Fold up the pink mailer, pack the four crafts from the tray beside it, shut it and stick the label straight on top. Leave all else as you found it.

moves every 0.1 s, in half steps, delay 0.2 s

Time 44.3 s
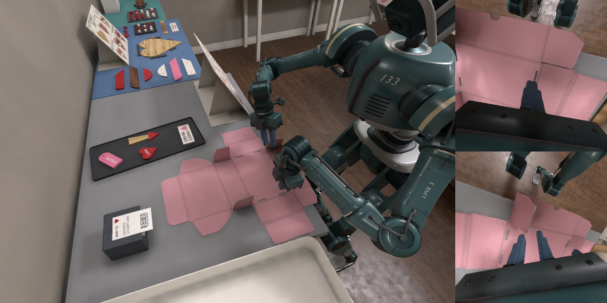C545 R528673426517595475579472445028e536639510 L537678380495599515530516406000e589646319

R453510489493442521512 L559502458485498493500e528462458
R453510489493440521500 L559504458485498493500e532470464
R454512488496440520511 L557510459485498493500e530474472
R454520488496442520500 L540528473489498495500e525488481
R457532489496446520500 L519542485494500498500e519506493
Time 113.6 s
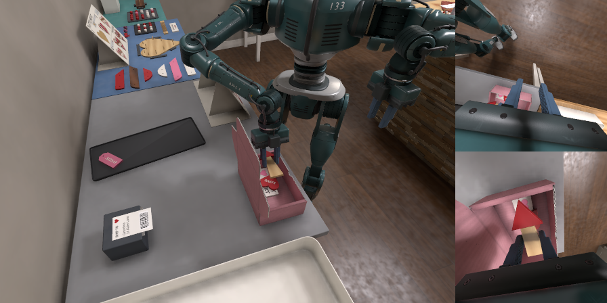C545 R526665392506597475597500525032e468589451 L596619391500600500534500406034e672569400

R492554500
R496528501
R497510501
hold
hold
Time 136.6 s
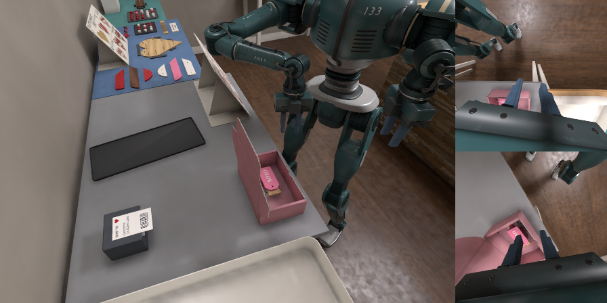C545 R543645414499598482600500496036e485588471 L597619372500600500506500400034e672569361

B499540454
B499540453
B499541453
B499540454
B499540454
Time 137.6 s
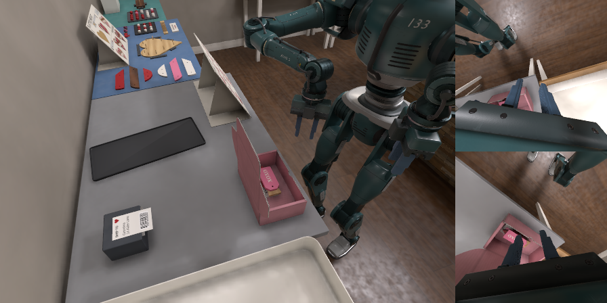C545 R554645407494598484593500463036e518588480 L590619350500600500472500404034e658569315

B499532463
B499530465
B499528468
B499526470
B499523473
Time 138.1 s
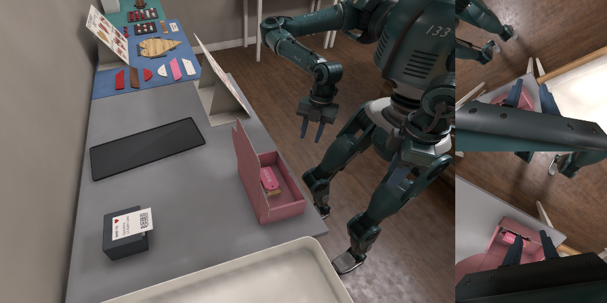C545 R557645403491598485587500450036e533588481 L585619341500600500459500409034e647569297

B499520477
B500517480
B500515483
B499512486
B499509490
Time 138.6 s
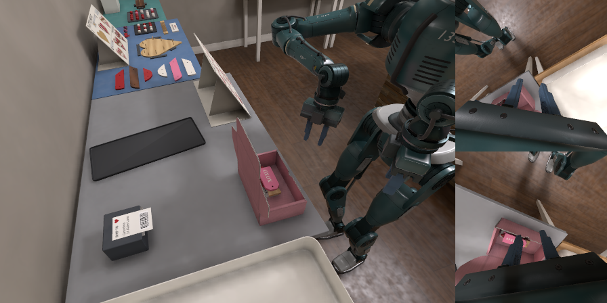C545 R559645401490598486582500443036e542588480 L582619336500600500451500413034e638569286

B500505494
hold
hold
hold
hold
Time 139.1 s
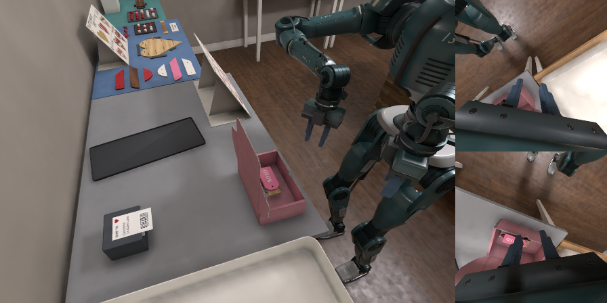C545 R560645400490598486580500441036e546588480 L580619335500600500448500414034e635569282

hold
hold
hold
R500506500e500506500 L500506500e500506500
R500520500e500520500 L500520500e500520500
R500534500e500534500 L500534500e500534500
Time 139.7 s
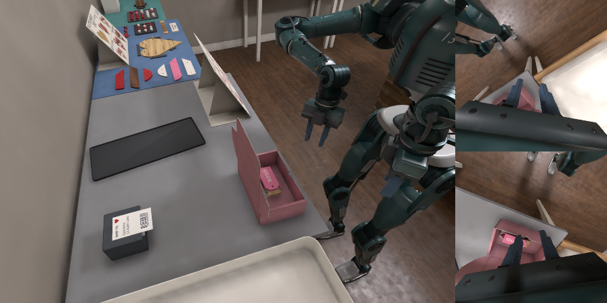C545 R560645400490598486580500441036e545588480 L580619335500600500448500414034e635569283

R500546500e500544500 L500546500e500542500
R500554500e500550500 L500554500e500548500
R500552500e500550500 L500552500e500548500
R500548500e500548500 L500548500e500548500
R500546500e500546500 L500546500e500546500
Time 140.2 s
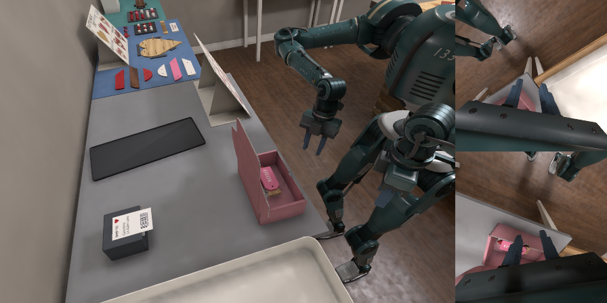C545 R560657400490598486580500441036e546598480 L580630335500600500448500414034e635578282

R500546500e500546500 L500546500e500546500
R500544500e500546500 L500544500e500546500
R500544500e500546500 L500544500e500546500
R500546500e500546500 L500546500e500546500
R500542500e500542500 L500542500e500544500
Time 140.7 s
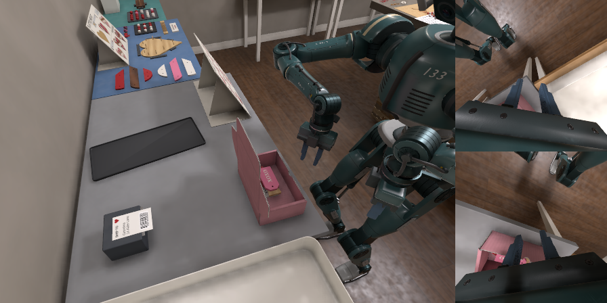C545 R560669400490598486580500441036e546610480 L580643335500600500448500414034e635591282

R500530500e498536499 L500530500e500538500
R500514500 L500514500e500522500
hold
hold
hold
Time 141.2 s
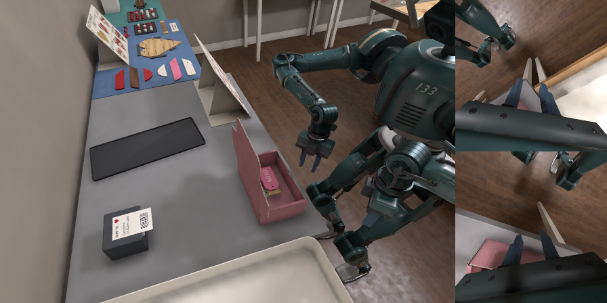C545 R560677400490598486580500441036e545620480 L580650335500600500448500414034e635601283

hold
R471476520494488500500 L469492499511512505500
R441450542486476498500 L439480495521522513500
R427438553484472497500 L424474495524526516500
R429438553484472499500 L425474498524528516500
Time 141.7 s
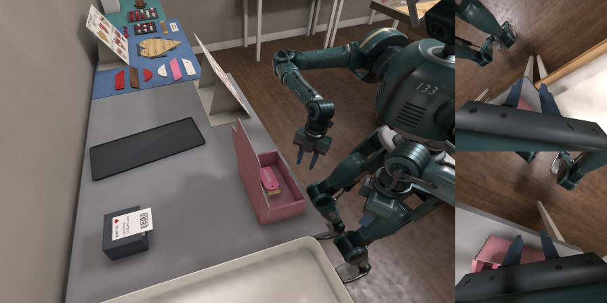C545 R556673403490598482584498445036e546619483 L576649335497600506444503417034e635601283

R429438551484472499500 L426474496524528516500
R429440551484472497500 L426474496525526514500
R429438551484472499500 L426474496524526516500
R429438551484472499500 L426476496524528516500
R429438553484470499500 L426480496522526517500e463502511
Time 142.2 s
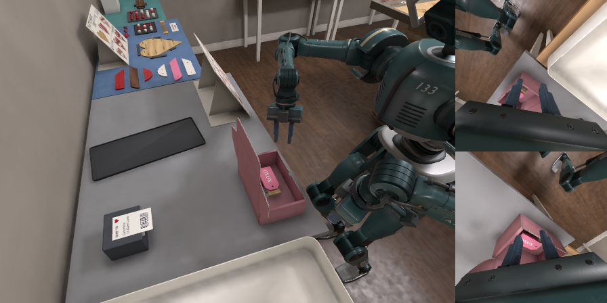C545 R536657417499594466595490469036e553613506 L556642334489595530424512436034e630602283

R428438551484470499500 L426486496522524517500e458506514
R424444543480470502500 L428492496521524519500e457510516
R417454531476468503500 L432500497519522519500
R414474507471468506500 L434506498519518521500
R414492481468470509500e473510452 L435508499519518521500
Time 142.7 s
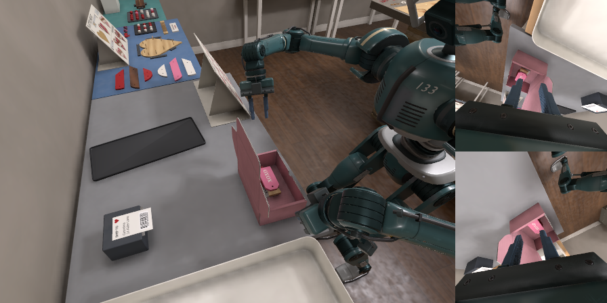C545 R516641430509587452599488497036e557610513 L537639333486584553410511459034e619604287

R418508466467474511500 L438510497517516520500
R428512463467478511500 L444510499514514517500
R454512473479486508500 L463508499509510511500
R481506486490494505500 L484502499505504506500
R495502494
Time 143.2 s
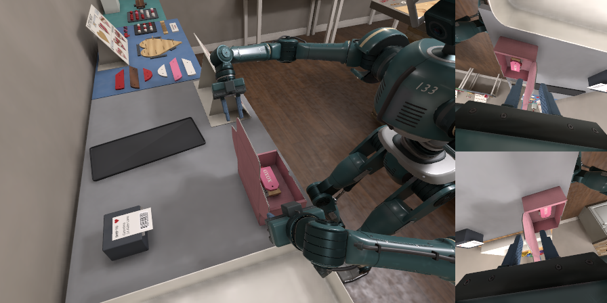C545 R496640425518572433597498524036e550614500 L521641333483572567403501474034e607609293

hold
L500500500500500500500
hold
R501504496502500501495 L499504504500500500496
R502526480 L490526526
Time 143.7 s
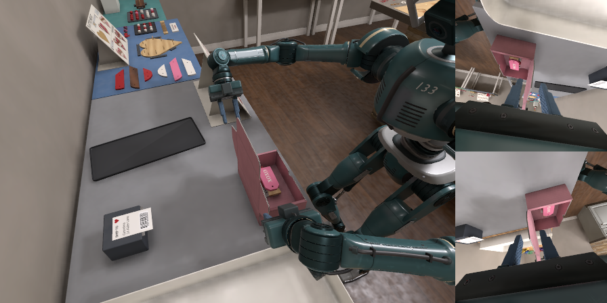C545 R494641424518570431597500525036e549615497 L520641333482571568403500475034e605610294

R502548459500498500484 L483548547500498500488
R504552455 L482552551
R507540464 L488540538e489512509
R506520481500500500500 L493522523
R502506492 L498506508
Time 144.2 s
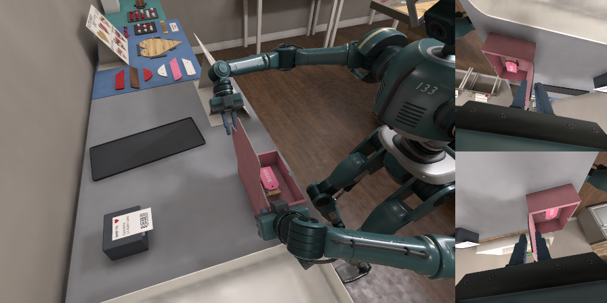C545 R495650416518571432597500526018e548618493 L517650342482571568403500474018e603614296

hold
R500500500500500500482 L501500498500500500482
hold
hold
hold
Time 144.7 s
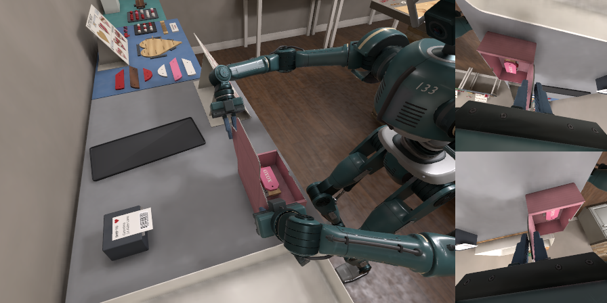C545 R496651415519571432596500526008e548620492 L517652344482571568403500474010e602614297

hold
hold
R506502500500522500500 L505500504500478500500
R515502500500542500500 L512502508500458500500
R521502500502550501500e531498575 L520502510500450500500
R519504500503550499500e528490563 L517502512501450498500
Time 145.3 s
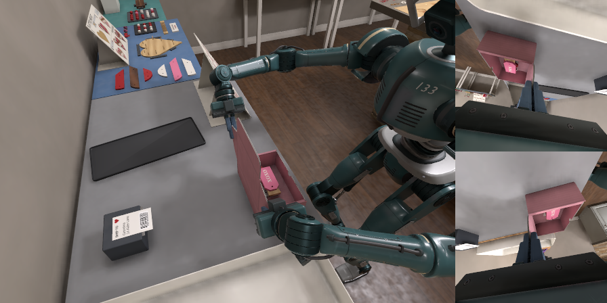C545 R496651415514571431598500521002e549620495 L517652344478571567405501468002e604614296

R520504498503550499500e526486552 L515502513501450498500e543476476
R518504497503552499500 L514502515501450498500
R516506495503552497500 L514502517501450498500
R516506495503550497500 L512504516501452496500
R515506492503550497500 L509504518501452496500
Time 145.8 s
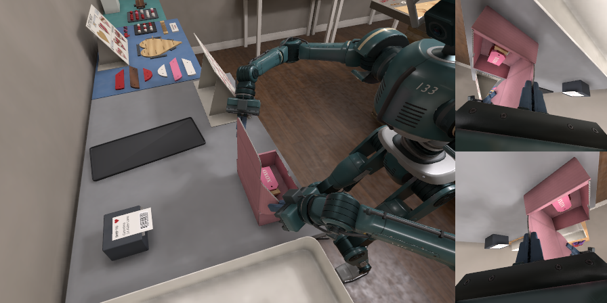C545 R501651415481570431597501474002e557619511 L521652346449571549430499428002e618610287

R515508492503550497500 L509506518501452496500
R511508491503550497500 L507506519501452496500
R510508488503550497500 L505508518500450494500
R510508488503552497500 L503508518500450494500
R508508488503552497500 L501508517502450494500
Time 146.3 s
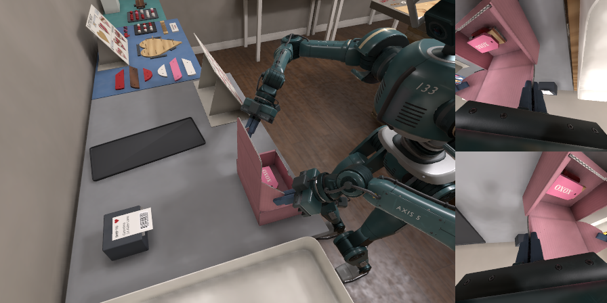C545 R506650412452570446575500433002e557617512 L524651351432570521469499405002e617607288

R506506487503550499500 L499508516502450494500e434498542
R504506487503552499500 L497508516502448494500
R502506486503552497500 L495508515502448494500
R504508489502548501500 L496512513501452498500
R511516497497532518500e492514460 L507520511495470515500
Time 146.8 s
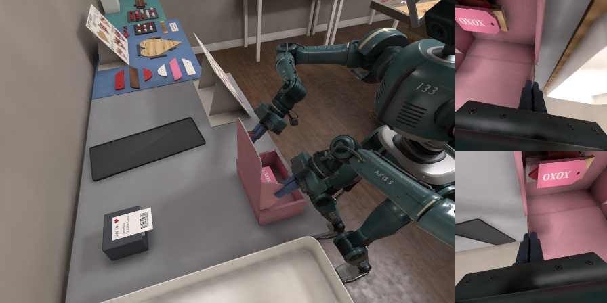C545 R509650408433569473537499407002e550619497 L524651356429569489516500401002e602608297

R518526508491514537500e505526497 L520530504490488532500
R522530511491504543500 L525534501489496541500
R519532512491502543500 L523536499487498542500
R515534513493498544500 L521538498485502541500e500544506
R514534515494494544500 L520538496483506541500e500536506
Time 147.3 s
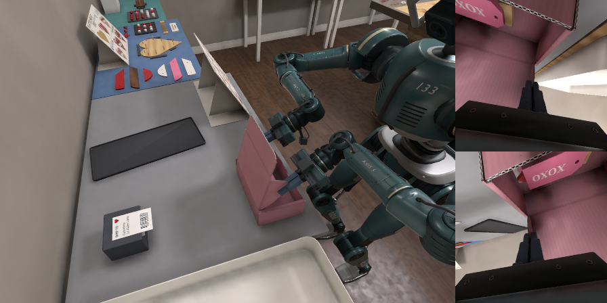C545 R513654407414549484516496401002e548625489 L527654359418549470536503407002e594614304

R510534516498490546500 L517538493482510538500
R506532514501490542500 L516536490481510534500
R503522509502496528500 L511526493487506521500e510536501
R498510506501502509500e499504496
hold
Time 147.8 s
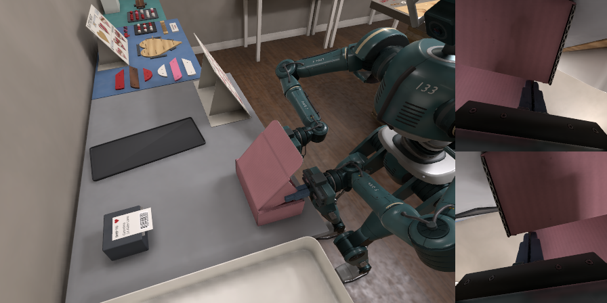C545 R518662409404509473527499404002e553635493 L532662360404508474526501403002e595624306

hold
L502508494501496496510
hold
hold
R497504503
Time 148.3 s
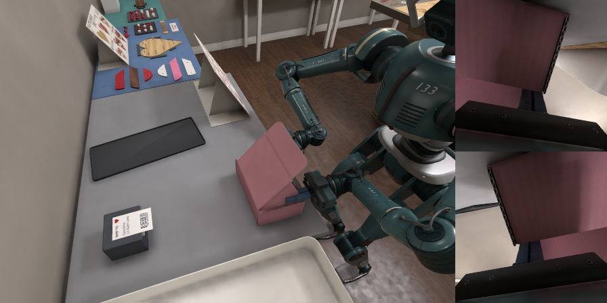C545 R518663409404504472528500404002e553635493 L533662360403504475525500403002e595627306

L501500498500500500510
L516498503e510512495
L535498509500500500509e521532494
L560498517e534554492
L572496516500500500506e545560489
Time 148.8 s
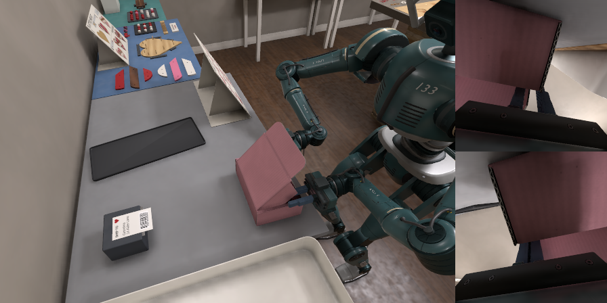C545 R518662410404504473527500404002e553635493 L535663359403505474526500403022e596628305

L557492480e554524467
L526486443502504494505e565472441
L487474435508514480500e570420423
L457460449513524464504
L449450467512532456500
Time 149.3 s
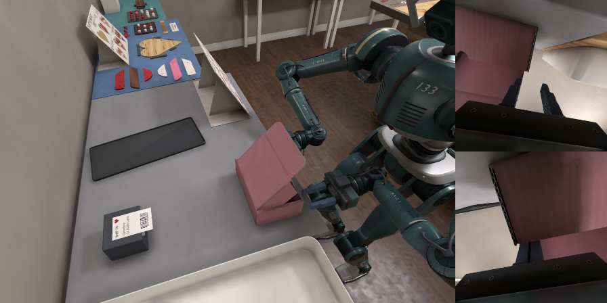C545 R518663410404504473527500404002e553635493 L548661356403508475525500403041e609634298

L458446481506538456500
L471444493494542460500
L480444502484546466504e542416488
L491446510476548469500
L496446513470550474500
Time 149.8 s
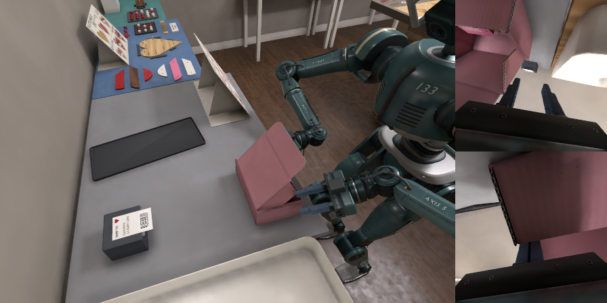C545 R518663410404504473527500404002e553636493 L537649347410543503496499400045e628608284

L500450515468550475500
L500450513466550475500
L502450513466550475500
L503452516465550477503
L499458523464548476500
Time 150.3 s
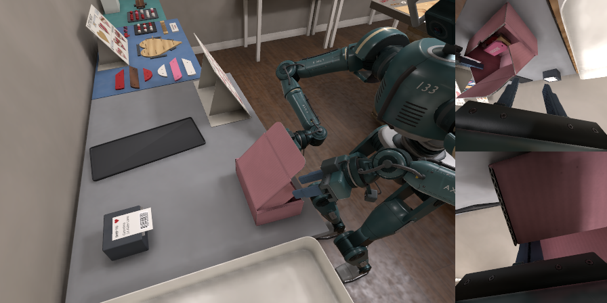C545 R518663410404504473527500404002e553635493 L536635349431568524451479415049e630589286

L495468530464542474500
L488484546466534475500e422448562
L480498563468526475500e413448577
L472512575467520477500e403454595
L467518584467516477500e401466609
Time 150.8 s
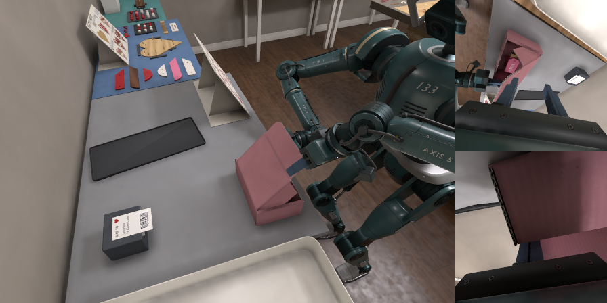C545 R518663410404504473527500404002e553635493 L535625357459589521418473450052e616575296

L467522586467514479500e405478621
L467518584469514480500e417490623
L479512554481508488500e448498584
L491506522493502496500
L500502500
